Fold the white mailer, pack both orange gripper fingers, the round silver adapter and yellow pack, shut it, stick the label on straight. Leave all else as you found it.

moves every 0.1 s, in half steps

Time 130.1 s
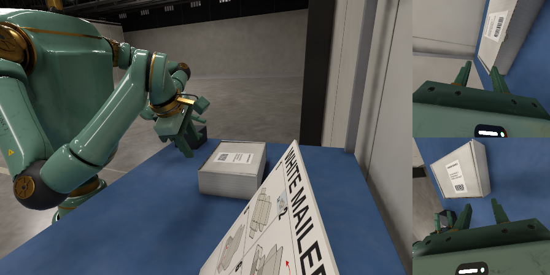C520 R488557385527587542476548416044e420555345 L494563445590531471471595509044e470519523

done
